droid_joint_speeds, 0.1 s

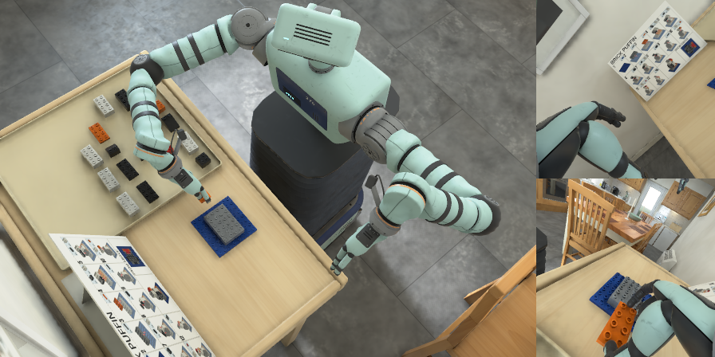R joints 77 42 -48 94 131 -92 8, 474 -23 915, -28 2 -96, 6 100 0, 36, tips 13 6 96, 13 72 96, 6 37 56. L joints 4 100 54 113 138 -117 71, 399 395 1148, 0 0 -100, -100 0 0, 81, tips 13 10 103, 18 -89 104, 3 -90 105. Torso joints 170. Base. Camera 876 514 2324, -36 -28 -89, -72 69 7

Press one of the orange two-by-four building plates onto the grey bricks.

[0.32, -0.61, -0.13, -0.61, -0.21, 0.05, 0.02, 0.74, 0.000, 0.000, 0.000, 0.000, 0.000, 0.000, 0.000, 0.000, 0.000, 0.01, 0.02, 0.02, -0.02, 0.03, -0.03, 0.01, 0.00, 0.000, 0.000, 0.000, 0.000, 0.000, 0.000, 0.000, 0.000, 0.000, -0.008, 0.000, 0.000, 0.00]
